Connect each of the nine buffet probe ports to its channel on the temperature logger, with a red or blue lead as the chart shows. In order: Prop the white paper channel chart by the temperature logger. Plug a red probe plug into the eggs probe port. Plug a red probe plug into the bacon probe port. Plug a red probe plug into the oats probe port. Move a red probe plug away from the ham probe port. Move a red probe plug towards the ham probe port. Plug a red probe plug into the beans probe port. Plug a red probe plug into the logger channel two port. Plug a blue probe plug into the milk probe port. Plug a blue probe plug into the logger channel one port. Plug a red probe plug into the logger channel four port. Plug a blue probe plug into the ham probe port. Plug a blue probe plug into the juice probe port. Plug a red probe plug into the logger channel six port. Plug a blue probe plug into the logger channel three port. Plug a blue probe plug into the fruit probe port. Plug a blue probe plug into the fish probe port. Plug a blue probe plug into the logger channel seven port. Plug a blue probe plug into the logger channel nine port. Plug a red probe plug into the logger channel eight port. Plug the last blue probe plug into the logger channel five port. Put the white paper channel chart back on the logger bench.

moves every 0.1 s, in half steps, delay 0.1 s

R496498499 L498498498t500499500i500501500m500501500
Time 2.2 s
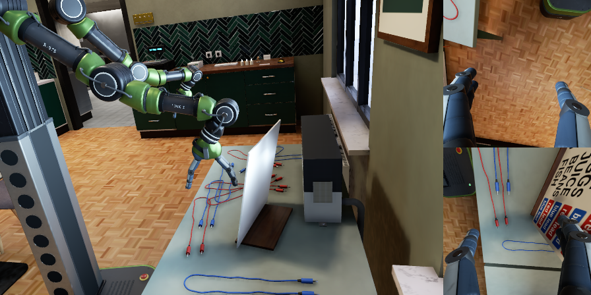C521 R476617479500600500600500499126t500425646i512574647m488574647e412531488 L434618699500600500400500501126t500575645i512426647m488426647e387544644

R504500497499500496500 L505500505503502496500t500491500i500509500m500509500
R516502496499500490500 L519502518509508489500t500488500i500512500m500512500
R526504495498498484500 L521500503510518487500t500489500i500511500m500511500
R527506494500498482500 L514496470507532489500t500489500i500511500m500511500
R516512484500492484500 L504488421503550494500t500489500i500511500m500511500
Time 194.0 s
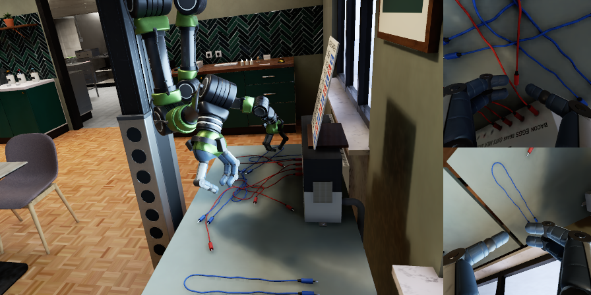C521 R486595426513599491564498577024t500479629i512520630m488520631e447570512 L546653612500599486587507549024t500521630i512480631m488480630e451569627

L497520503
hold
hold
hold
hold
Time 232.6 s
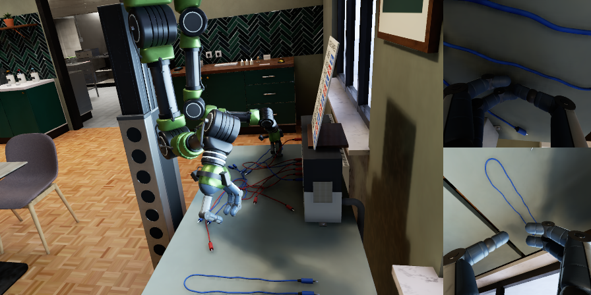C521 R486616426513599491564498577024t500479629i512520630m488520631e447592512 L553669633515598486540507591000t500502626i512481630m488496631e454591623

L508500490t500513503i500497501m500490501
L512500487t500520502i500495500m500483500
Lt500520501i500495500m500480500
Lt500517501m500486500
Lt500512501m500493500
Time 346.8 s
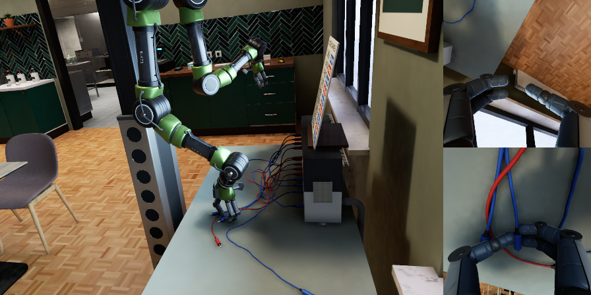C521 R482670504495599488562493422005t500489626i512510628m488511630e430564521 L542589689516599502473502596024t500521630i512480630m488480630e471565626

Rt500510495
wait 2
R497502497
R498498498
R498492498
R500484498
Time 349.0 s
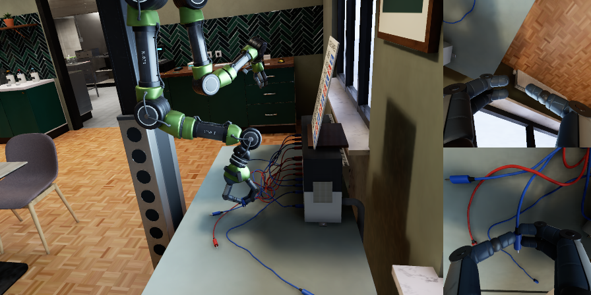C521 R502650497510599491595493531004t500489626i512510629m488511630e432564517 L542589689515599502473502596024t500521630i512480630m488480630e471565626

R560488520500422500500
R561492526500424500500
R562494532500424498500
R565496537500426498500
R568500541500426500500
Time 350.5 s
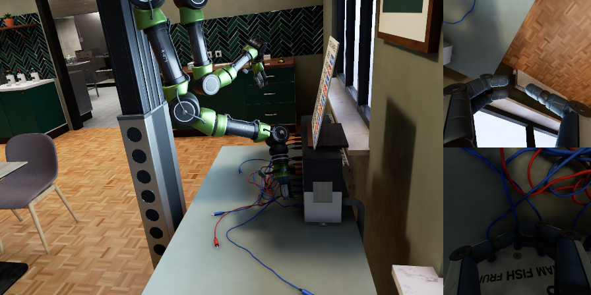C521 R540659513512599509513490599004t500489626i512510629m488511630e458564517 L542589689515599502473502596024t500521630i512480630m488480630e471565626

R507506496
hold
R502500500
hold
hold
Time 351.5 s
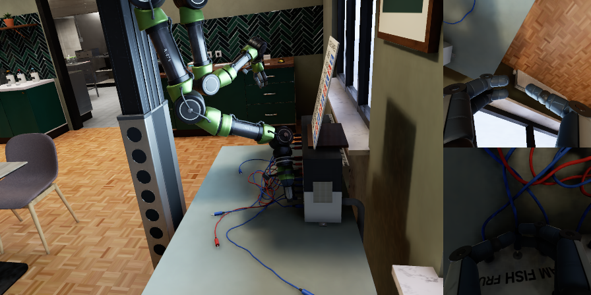C521 R544661513512599509513490599004t500489626i512510629m488511630e463563517 L542589689515599502473502596024t500521630i512480630m488480630e471565626

R520500496
R520498496
hold
hold
hold
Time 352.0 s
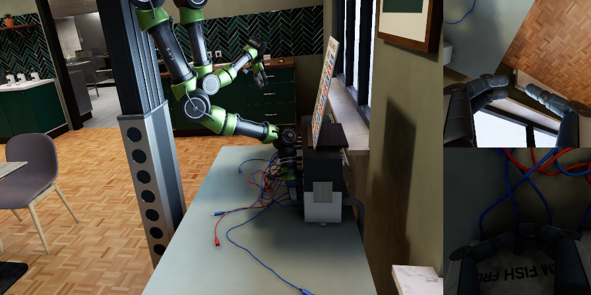C521 R547661512512599509513490599004t500489626i512510629m488511630e468562518 L542589689516599502473502596024t500521630i512480630m488480630e471565626

hold
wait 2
R510496498t500513491i500488493m500487492
R518496496t500514491m500486492
R526494497
R532492497
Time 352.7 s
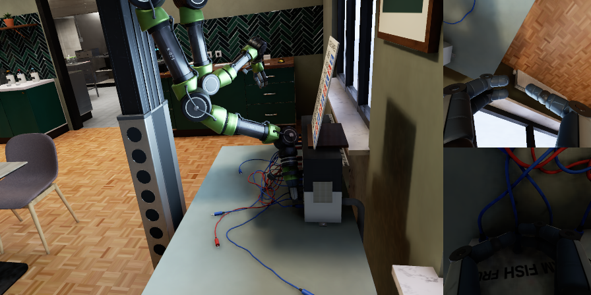C521 R548661512512599509513490599004t500490626i512510629m488511630e469562518 L542589689516599502473502596024t500521630i512480630m488480630e471565626

R532490497
R528492498
hold
R526494498
R526496498t500510495i500490495m500489494
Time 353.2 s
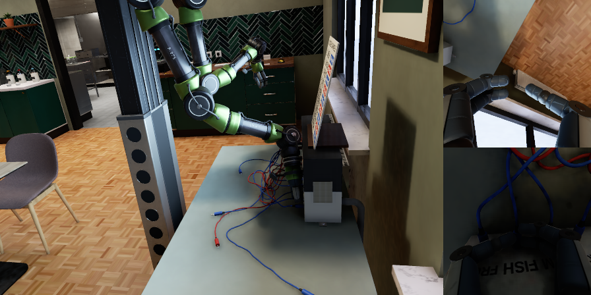C521 R549661511511599508513490599003t500490626i512510629m488511630e472561518 L541589689516599502473502596024t500521630i512480630m488480630e471565626

R524498499t500508496i500492496m500491495
R516500499t500506498i500494497m500493496
R508502498t500503499i500496498m500495497
R498504500t500502500i500497499m500496498
R492506500t500500501i500498500m500497499
R492506500t500501501
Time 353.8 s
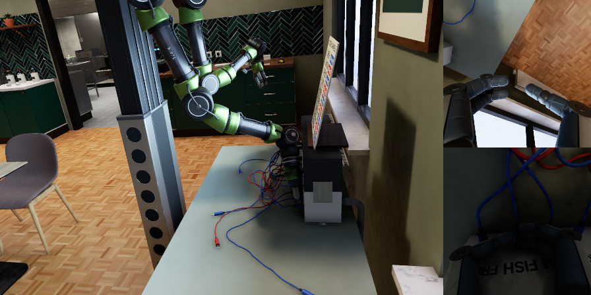C521 R549661511512599508513490599005t500489627i512510630m488511630e470562518 L542589689516599502473502596024t500521630i512480630m488480630e471565626

R492504500t500502500i500497499m500496498
Rt500503500
Rt500503499i500496498m500495498
hold
Rt500504499
R496502499t500503499i500497498m500496498
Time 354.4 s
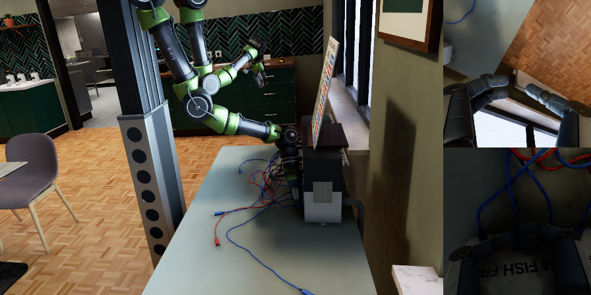C521 R549661511512599509513490599005t500489627i512510630m488511631e469562518 L542589689515599502473502596024t500521630i512480630m488480630e471565626

R498500500t500498501i500502499m500501499
R498498500t500492502i500508500m500507500
Rt500490502i500509500m500508500
Rt500491502m500507500
R500498498t500496501i500504501m500504500
hold
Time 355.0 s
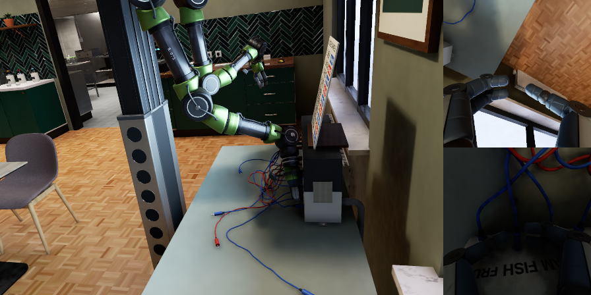C521 R549661512512599509513490599023t500479629i512519630m488519630e469562518 L542589689515599502473502596024t500521630i512480630m488480630e471565626

hold
hold
R488478501 L489524504502482498500
R477454505 L478550511502462498500
R461436508 L465586516503434495500
R448424507 L453608520503414493500
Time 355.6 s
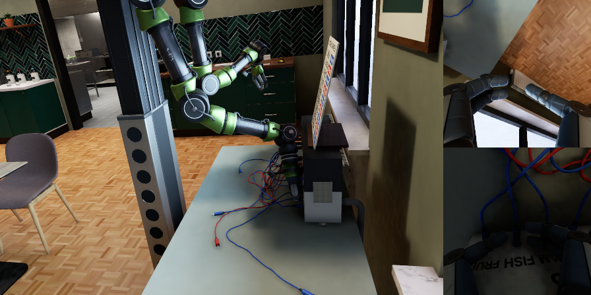C521 R547657512512599509513490599025t500478629i512520631m488520630e466563517 L540594690516599504462502592024t500521630i512480630m488480630e470565625

R449410492500508498500 L449622521502402491500
R453396473498518498500 L447624520500396490500
R451394441496528499500 L450618515500394490500
R440400413496534499500 L452612512498392490500
R429408390494534499500 L453604508498392490500
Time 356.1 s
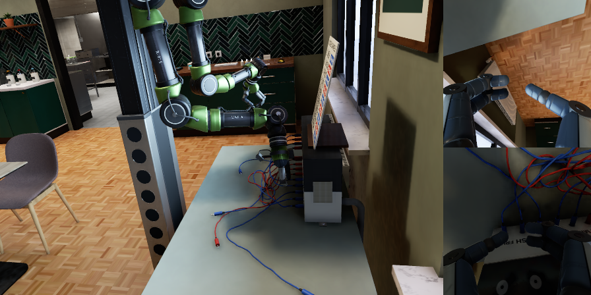C521 R537636505514599505525491596025t500478629i512520631m488520630e448565516 L530620694515598516409507541024t500521630i512480630m488480630e470565625

R421416380494532499500 L452596504496392491500
R418420376494528501500 L453590498496392491500
R416422375496526501500 L454582494494392491500
R416424375496524501500 L455574491492392490500
R415426373494522501500 L458568486492392490500
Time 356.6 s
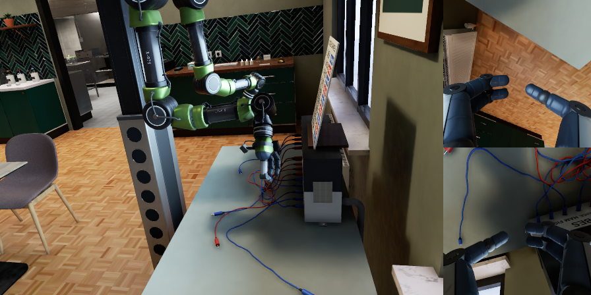C521 R523622483515599501542493591025t500478629i512520631m488520630e438565517 L522637695508597521404514475024t500521630i512480630m488480630e473565628

R415428373494520501500 L460560484492392490500
R415428373494518501500 L461554480490392492500
R416428373496518501500 L460546474490392492500
R413430371496518501500 L461540470490392492500
R413430371496516501500 L462532467490392492500
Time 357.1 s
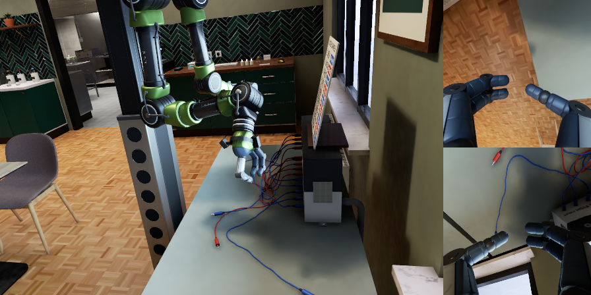C521 R507607459515599497553495584025t500478629i512520631m488520630e435565521 L514649691500598518448515416024t500521630i512480630m488480630e473565631

R415430369494516501500 L466524464490392492500
R416432373494514501500 L467516460491392494500
R419436378497514503500 L466510456489392494500
R431446396497512503500 L468504454489392496500
R446458418497510503500 L469498449489392496500
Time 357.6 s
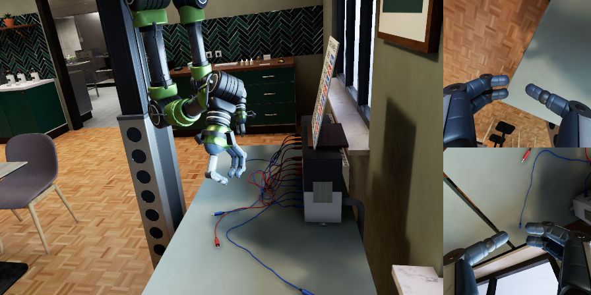C521 R491594434514599493562497579025t500478629i512520631m488520630e443565517 L507654683494599509521510403024t500521630i512480630m488480630e469565626

R464474448 L470490447491392498500
L469482443492392500500
L471476441492392502500
L472470438490392502500
R498498500 L474464436493394504500
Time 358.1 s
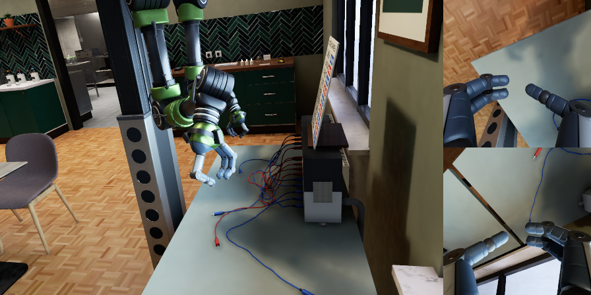C521 R485590425513599492564498577025t500478629i512520631m488520630e447565512 L502651672492600497582505443024t500521630i512480630m488480630e462564611

L476458436493398504500
L480460443495414503500
L484466456497434503500
L490480473497458503500
hold
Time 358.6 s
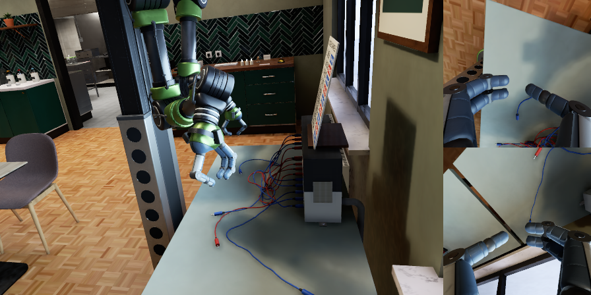C521 R485590425513599491564498577025t500478629i512520631m488520630e447565512 L498644660494599488600506500024t500521630i512480630m488480630e456559592

hold
hold
hold
hold
hold
hold
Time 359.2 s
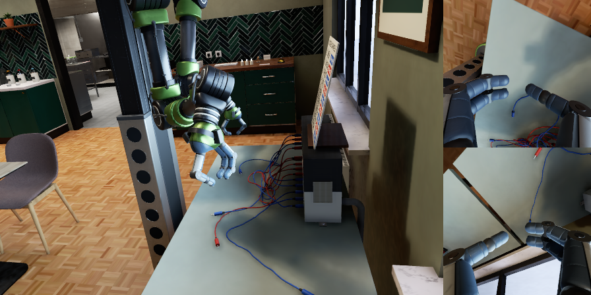C521 R485590425513599491564498577025t500478629i512520631m488520630e447565512 L497643659494599487600507506024t500521630i512480630m488480630e455558589

R498498502
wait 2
B500497500
B500488500
B500476500
L497496495502500500500 B500464500
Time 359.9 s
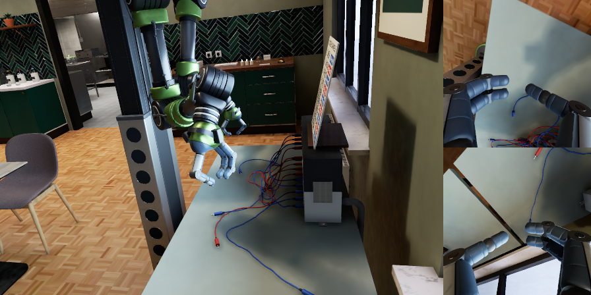C521 R485589424513599491564499577025t500478629i512520631m488520630e446565510 L497643658494599487600507506024t500521630i512480630m488480630e455558587

B499454500
B499447500
B499444501
B500444501
B500448500
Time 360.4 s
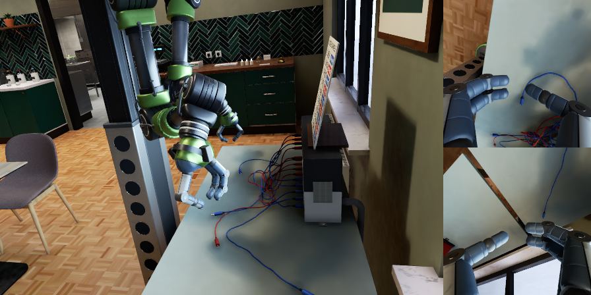C521 R479590395513599492564498577025t500478629i512520631m488520630e440565479 L490643629494599488600507506024t500521630i512480630m488480630e448558557

R502496508 B499454500
B499463500
B500475500
B500488500
hold
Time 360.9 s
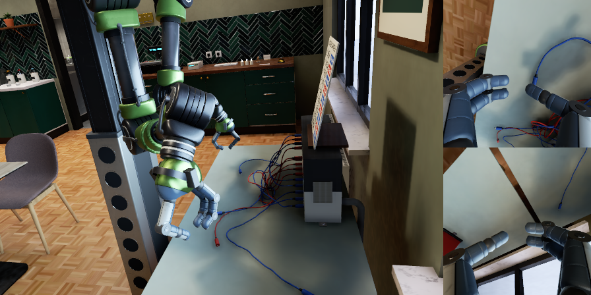C521 R474590376513599492564498577025t500478629i512520631m488520630e436565463 L486643610494599488600507506024t500521630i512480630m488480630e444558541

hold
hold
hold
hold
hold
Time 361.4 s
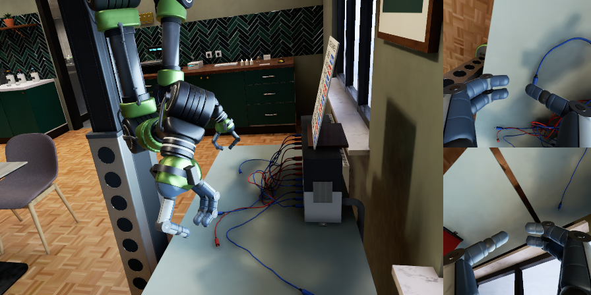C521 R475589377513599491564499577025t500478629i512520631m488520630e436565463 L486643611494599487600507506024t500521630i512480630m488480630e444558540

hold
hold
hold
L503502503
L520512496
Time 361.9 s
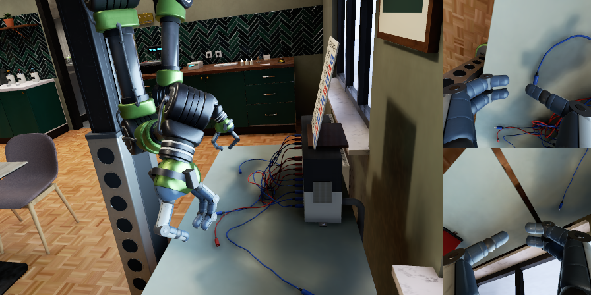C521 R474590376513599492564498577025t500478629i512520631m488520630e436565462 L486643610494599487600507506024t500521630i512480630m488480630e444558540

L540524487
L564548482
L574566482
L561570489
L540562494
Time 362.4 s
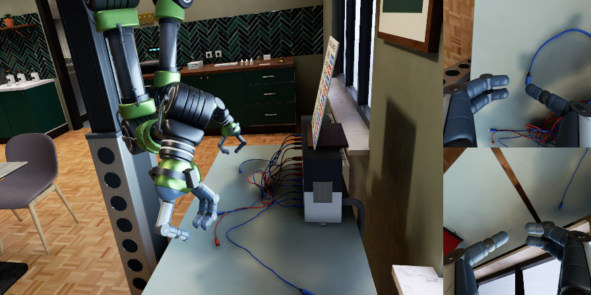C521 R474590376513599492564498577025t500478629i512520631m488520630e436565462 L496651607494599487600507506024t500521630i512480630m488480630e439560549

L520544498
L508526500
L502514500
hold
hold
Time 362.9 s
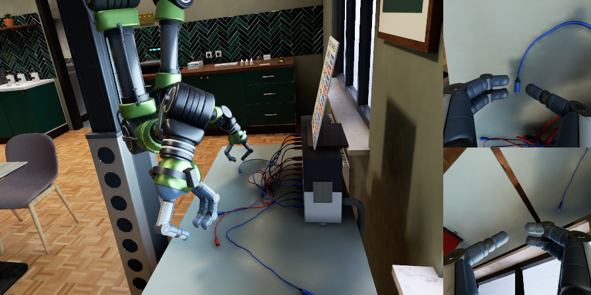C521 R474589376513599491564498577025t500478629i512520631m488520630e436565462 L500658607494599487600507506024t500521630i512480630m488480630e440561552

hold
hold
L499520484
L500540469500498500500
L498554464
L497556468500496500500
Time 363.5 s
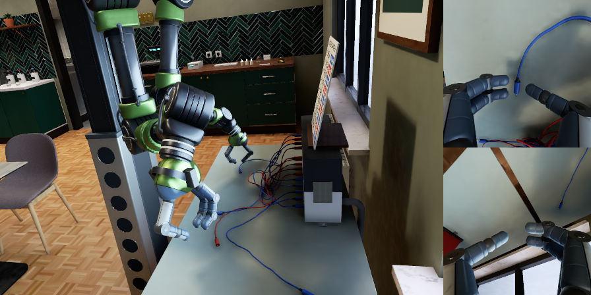C521 R474590376513599491564498577025t500478629i512520631m488520630e436565462 L500662604494599487600507507024t500521630i512480630m488480630e439561553

L498552480
L498546488
L499532496
hold
Lt500503503
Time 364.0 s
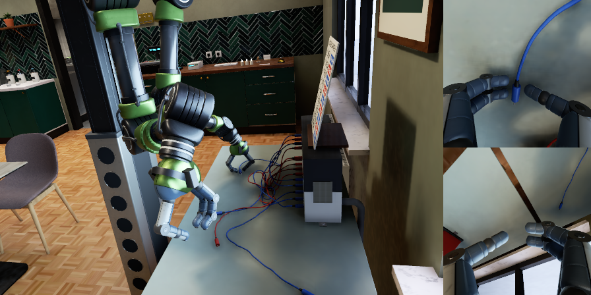C521 R474590376513599492564498577025t500478629i512520631m488520630e436565462 L500670601495599488599506508021t500518626i512480630m488480630e439562556

Lt500504504
Lt500505505i500500502
hold
Lt500500504i500504501m500505500
Lt500499503
Li500504501m500505500
